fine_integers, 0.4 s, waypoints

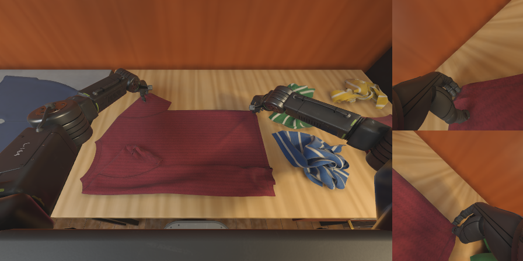R 598 -257 812, 1 0 -100, 100 0 1, 0, tips 14 41 101, 19 51 106, 1 46 104, -11 42 102, -23 44 92. L 715 251 793, 0 0 -100, -100 -5 0, 38, tips 12 -14 105, 18 -65 105, 3 -65 105, -11 -65 102, -23 -67 92. Base. Head 0 56. Camera 124 -1 1371, 56 0 -83, 0 -100 0
59831,-25713,81160,22198,22210,97,0,1403,4086,10141,1926,5106,10583,71,4580,10433,-1084,4249,10248,-2293,4391,9185,71532,25080,79335,22759,-21639,44,3830,1222,-1370,10468,1775,-6451,10505,298,-6469,10514,-1060,-6528,10250,-2297,-6683,9198,0,0,0,6,9792

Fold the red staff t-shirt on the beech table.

59906,-25689,81103,22204,22216,81,0,1955,7129,7814,1586,2522,9306,366,3674,9907,-1086,4252,10252,-2285,4387,9185,71486,25055,78924,22744,-21641,4,2347,1411,-2962,10165,1768,-5747,10400,298,-6066,10412,-1060,-5928,10250,-2297,-6083,9198,1,-1,0,6,9790
